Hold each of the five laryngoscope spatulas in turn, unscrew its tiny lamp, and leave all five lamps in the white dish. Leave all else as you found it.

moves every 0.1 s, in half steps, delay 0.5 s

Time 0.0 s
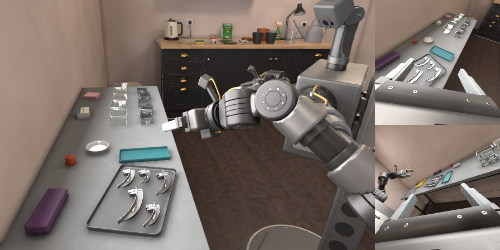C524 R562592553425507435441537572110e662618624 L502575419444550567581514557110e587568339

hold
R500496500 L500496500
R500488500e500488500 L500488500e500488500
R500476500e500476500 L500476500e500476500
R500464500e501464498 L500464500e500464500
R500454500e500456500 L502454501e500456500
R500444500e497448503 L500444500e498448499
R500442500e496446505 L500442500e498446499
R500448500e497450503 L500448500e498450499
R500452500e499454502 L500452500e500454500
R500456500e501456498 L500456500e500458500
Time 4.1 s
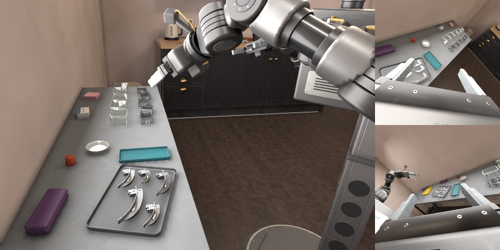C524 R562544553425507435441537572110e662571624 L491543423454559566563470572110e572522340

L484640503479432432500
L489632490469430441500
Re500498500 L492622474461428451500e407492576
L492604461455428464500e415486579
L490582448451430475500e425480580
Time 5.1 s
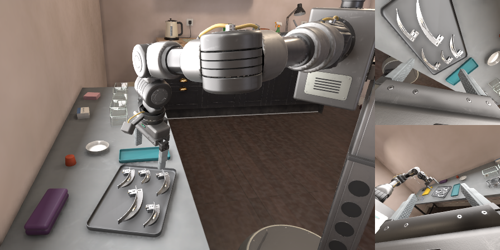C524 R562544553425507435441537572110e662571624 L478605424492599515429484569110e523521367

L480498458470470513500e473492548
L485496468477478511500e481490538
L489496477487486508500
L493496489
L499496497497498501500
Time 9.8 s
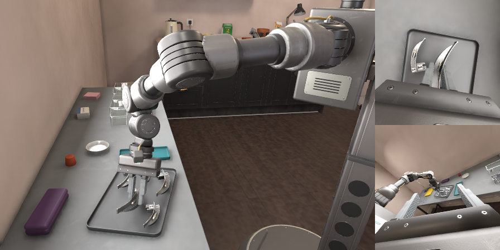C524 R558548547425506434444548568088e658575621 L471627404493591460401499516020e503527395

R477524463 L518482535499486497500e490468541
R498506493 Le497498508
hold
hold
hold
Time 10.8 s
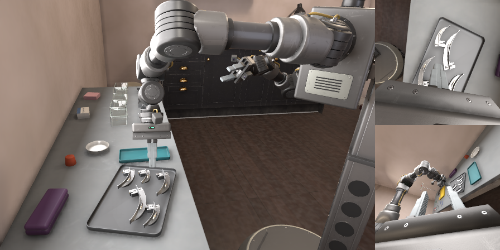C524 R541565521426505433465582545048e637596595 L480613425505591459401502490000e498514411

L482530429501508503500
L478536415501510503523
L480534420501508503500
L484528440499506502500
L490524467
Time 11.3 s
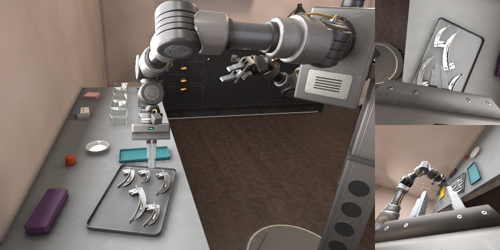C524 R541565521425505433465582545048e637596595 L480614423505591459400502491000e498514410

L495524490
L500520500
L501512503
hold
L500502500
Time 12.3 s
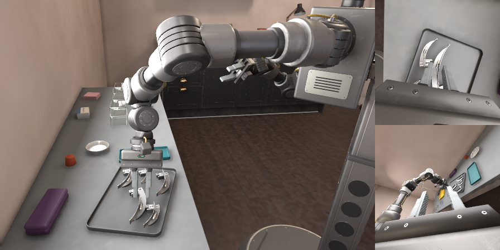C524 R541565521425505433465582545048e637596595 L475625405501591459400500497023e502521399

L496524492500502500500e504522495
L499522497e503524497
L500518500e499516504
L500514500
L499508502
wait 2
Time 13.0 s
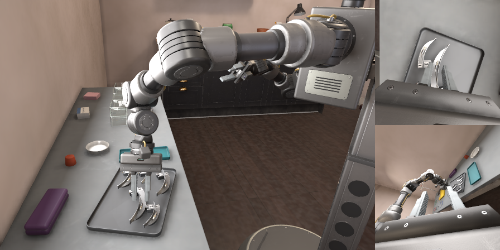C524 R541565521425505433465582545048e637596595 L474628404501592460400500498023e502524398

L501500498500500500484
hold
hold
hold
hold
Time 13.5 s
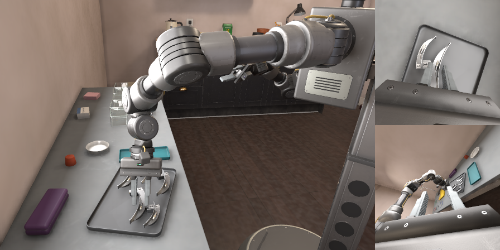C524 R541565521425505434465582545048e637596595 L474631404501591460400500498023e502526399

hold
L497500501500500500497
L480500504500500500497
L465500505500500500512
L469500504
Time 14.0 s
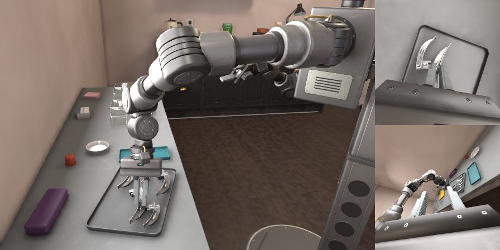C524 R541565521425505434465582545048e637596595 L474631404501591460400500499010e502526399

hold
hold
hold
hold
hold
L508502503500502500500
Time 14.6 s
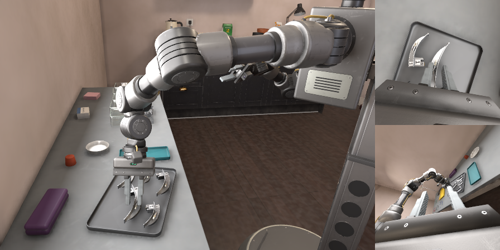C524 R541565521425505434465582545048e637596595 L469631405501591460400500498022e501527402

L515504505500504500500
L514510503
L506514500499502502500
L500516500
L499514502
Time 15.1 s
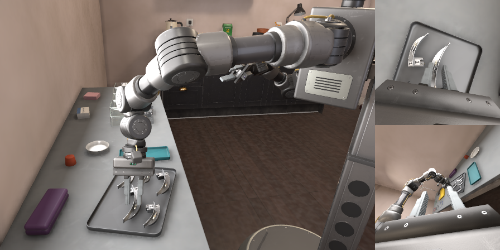C524 R541565521425505434465582545048e637596595 L469631405501591460400500499022e501527402

L500508500
hold
L500502500500500500478
hold
hold
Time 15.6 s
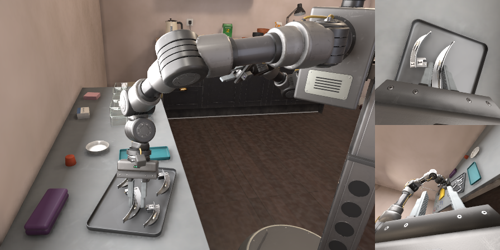C524 R541565521425505434465582545048e637596595 L471634405499591459400499501022e501528402

L500502500
hold
hold
R492508487495500496460 L500472500
R482516473489500490460 L503440505
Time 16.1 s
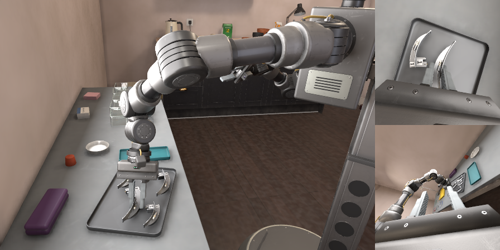C524 R541565521425505434465582545048e637596595 L471634405499591459400499501018e501529402

R468530451480500483460 L513412532502490501500
R458540435473502478470 L530408563501480498500
R450550422468502475500 L542420596499470496500e481446557
R444554416465502472500 L549436618500464494500e475434593
R441558413463502471500 L555446626501460490500e478436604
R443556413463502471500 L557452627503460486500e485448601
R446552415467502472500 L561454628504460480500e491458596
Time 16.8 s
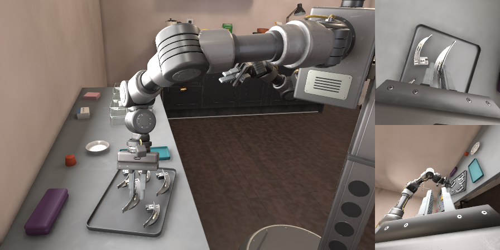C524 R537568516426505433470587539015e634598590 L472625407500592460400499499018e501523399

R452546423471502473500 L562460630509460473500e495474585
R463536441477502480500 L563464635516458465500e496496568
R472526459484502486500 L561468634523458457500e497504552
R471518467 L559472627529460451500e497518535
R467512466497500497500e468488481 L552476615534466450500e496532518
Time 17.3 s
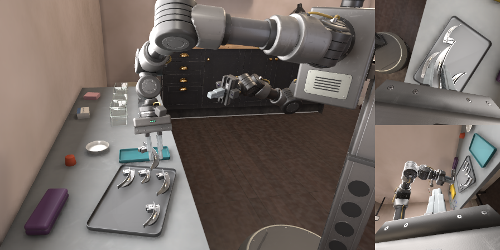C524 R522582493426502433495600509000e625607561 L485608437519591464406506467018e497508423

R465508467e461484496 L541484592531472458500
R469508473e467484497 L528488566523480468500
R482504485 L517494537515488482500
hold
R502500501 L503498503
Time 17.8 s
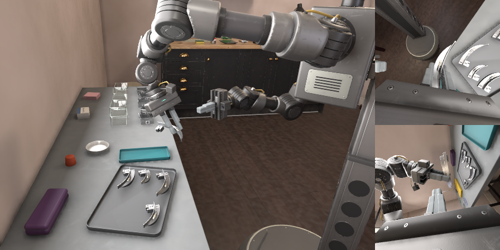C524 R513589481426501433508599493000e620606549 L500600469556582490429541443018e496509435

hold
hold
R489506494501504503500e493496502
R480510491503506503500e484490503
R484512492e487492502
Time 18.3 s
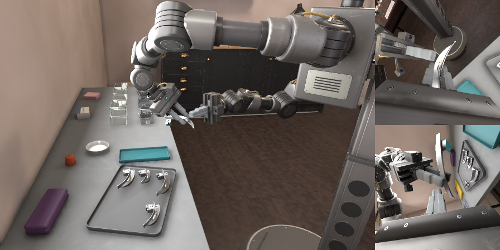C524 R508591476426502433508599493000e615604549 L505598480570570509446561443018e495514434

R492510497e494496500
R495514496e497498501
R492520493e491496501
R489526490e487492500
R487532489e485490499
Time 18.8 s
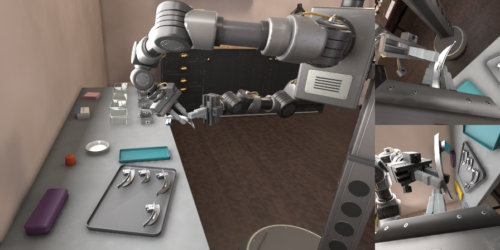C524 R506592475424501435507600494000e614603549 L505598480570570509446562443018e495514434

R485534489e484488499
R485536489e482490496
R486534491e485492495
R487530494e487494494
R496514499e494496500
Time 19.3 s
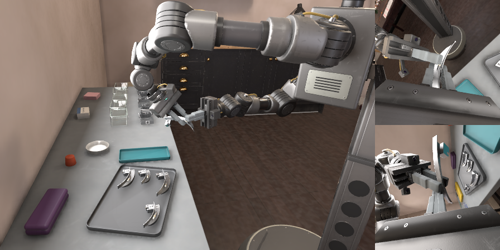C524 R504594474424500435505600494000e612602549 L504599480569572509445560443018e495514434

R504500506e501498509
R508488509e500498513
R508482509e500500513
R515484513e509504516
R521490518e516508520
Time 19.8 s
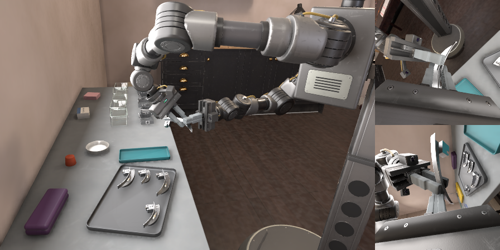C524 R503595472424498435504600493000e610600550 L503600479568573508443560443018e495515433

R518496515e516506516
Re506502506
hold
hold
R497510497499502502500
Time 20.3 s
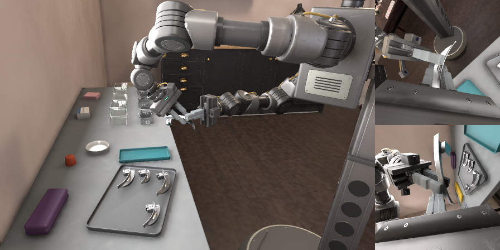C524 R505592474424501435506600495000e610601552 L505598480570570509446561443018e495514434

R492518493
R485516487
R480506483
R485498489
R498490499
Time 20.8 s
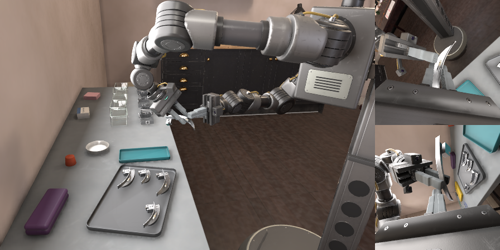C524 R507592476424502435507600495000e612601554 L505598480570570509446562443018e495514434

R511488512
R520492517
R515508511
R501514498
R485514487
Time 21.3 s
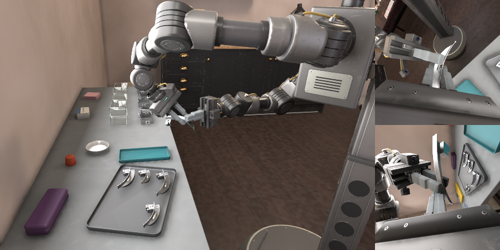C524 R504593473423501436506600494000e611601551 L504598480570571509445561443018e495514434

R479508482
R487498489
R499490502
R513488513
R518492516
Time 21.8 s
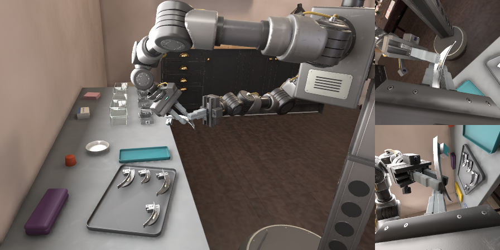C524 R506593475423501436506600494000e612602553 L505598480570571509446561443018e495514434

R514506509
R501514498
R487514487
R479508482
R487498489
